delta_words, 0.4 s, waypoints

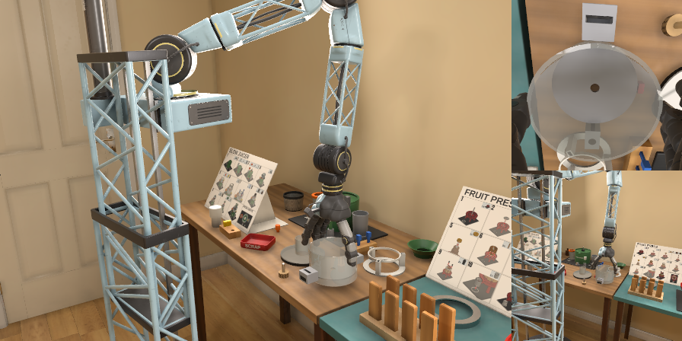R 203 593 1295, 0 100 2, -51 -1 86, 137, tips 0 -83 177, 30 97 175, 0 77 179, -30 95 176. Camera 707, -1 25 97, 100 5 0

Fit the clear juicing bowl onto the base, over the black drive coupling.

R right 21 up 59 away 99 ccw 16 close 15t500529505i500498501m500447499r500500500
